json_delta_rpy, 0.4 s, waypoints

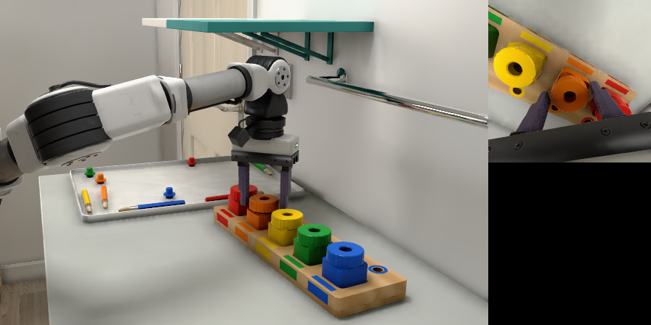R 735 -156 78, 0 0 -100, -75 67 0, 63. Base. Camera 355 -1025 402, 35 90 -26, 93 -36 1

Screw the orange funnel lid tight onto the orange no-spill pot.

{"arm": {"position": {"x": 0.4, "y": 0.7, "z": 0.4}, "rotation": {"roll": 0.2, "pitch": 0.3, "yaw": 45.4}}, "base": {"forward": -0.1, "left": -0.1, "turn_left": 0.0}}
